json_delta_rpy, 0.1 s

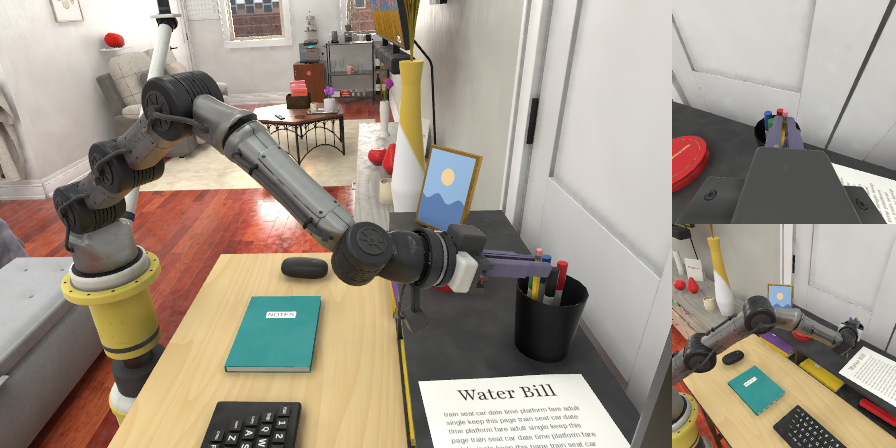R 711 -214 258, 91 31 -26, 31 -95 -3, 6. Camera 502 -715 562, -8 90 -43, 100 6 -5

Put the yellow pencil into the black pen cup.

{"arm": {"position": {"x": 0.2, "y": 0.3, "z": -0.2}, "rotation": {"roll": -0.2, "pitch": 0.2, "yaw": 0.0}, "grip": 0.30}}
